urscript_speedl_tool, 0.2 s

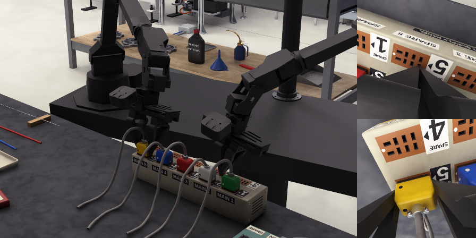R -80 598 1211, -15 97 -20, 76 -2 -65, 33. L 89 605 1111, -28 96 -2, 74 21 -63, 0. Camera 678, 0 40 92, 100 1 0

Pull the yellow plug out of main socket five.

speedl(in_tool([-0.002, -0.002, -0.006, -0.07, 0.01, 0.03]), a=5) # right
rq_move(167) # right
speedl(in_tool([0.000, 0.000, 0.000, 0.00, 0.00, 0.00]), a=5) # left
rq_move(255) # left
